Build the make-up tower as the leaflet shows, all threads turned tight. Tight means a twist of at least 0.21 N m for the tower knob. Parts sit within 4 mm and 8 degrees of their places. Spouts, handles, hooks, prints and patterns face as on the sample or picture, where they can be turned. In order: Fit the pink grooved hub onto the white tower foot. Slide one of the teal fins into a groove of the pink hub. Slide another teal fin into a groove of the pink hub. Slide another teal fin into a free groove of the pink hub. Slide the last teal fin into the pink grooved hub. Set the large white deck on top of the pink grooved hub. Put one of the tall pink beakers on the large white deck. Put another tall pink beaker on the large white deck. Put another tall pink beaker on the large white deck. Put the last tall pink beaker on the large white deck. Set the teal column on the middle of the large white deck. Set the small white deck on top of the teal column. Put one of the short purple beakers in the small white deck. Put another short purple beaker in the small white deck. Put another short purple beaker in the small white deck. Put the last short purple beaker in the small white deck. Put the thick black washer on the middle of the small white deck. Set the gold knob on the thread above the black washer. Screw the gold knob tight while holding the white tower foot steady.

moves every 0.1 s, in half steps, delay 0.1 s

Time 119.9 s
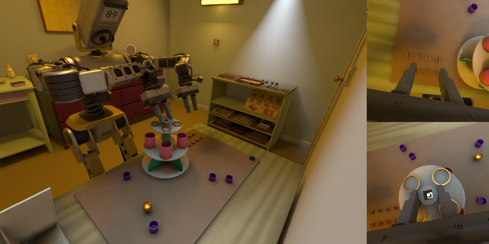C527 R489580408543582462434500424033e422537370 L517590458529591470428500431040e503543547

R498524501
R500522500
R500516500
hold
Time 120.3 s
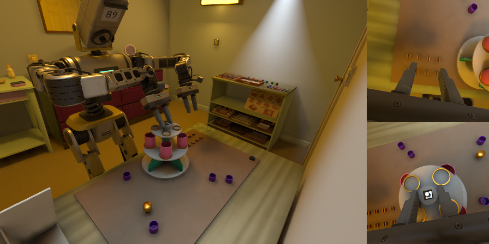C527 R489585408544582462435500424033e422540370 L517590458529591470428500431040e503543547

hold
hold
R500502500500500500510
R500502500500500500509
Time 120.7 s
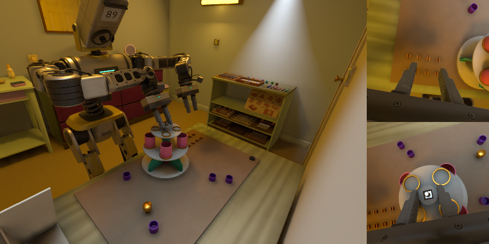C527 R489586408544582462434500424034e422540370 L517590458529591470428500431040e503543547

hold
hold
R500496500
R502480499
R500462493500502500500
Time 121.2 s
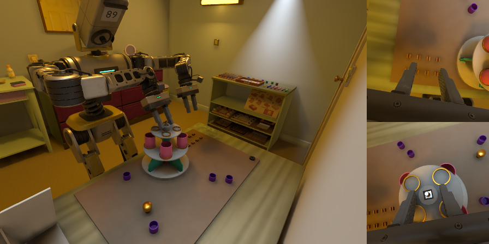C527 R489585408544582462435500424042e422540370 L517590458529591470428500431040e503543547

R498450474501506502500
R498448451504510505500
R497480424506516505500
R495520405508520507500
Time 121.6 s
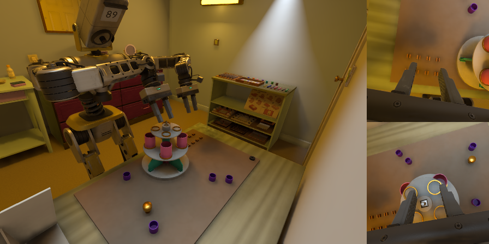C527 R488575400540583462430500428042e419535368 L517590458529591470428500431040e503543547

R496550400508520507500
R497558404506518505500e468522474
R494562406506518505500e470526478
R494562406506518505508e473532481
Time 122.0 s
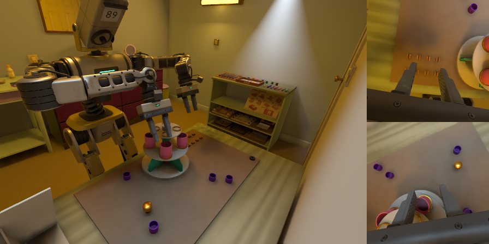C527 R487586379530587461421500439042e411540362 L517590458529591470428500431040e503543547

R496564407508518507500e479530486
R496562407506520505500
R496560407508520504500
R495560408508518504500
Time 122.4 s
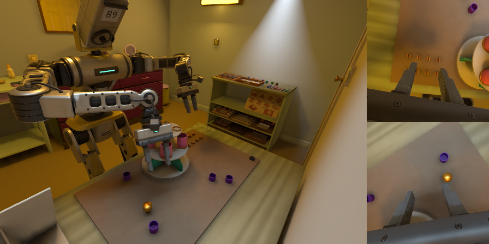C527 R487598361522590462414500450050e406546358 L517590458529591470428500431040e503543547

R496562410508518504500
R497564414507518502500
R498560428506514501500
R500554444504510502500
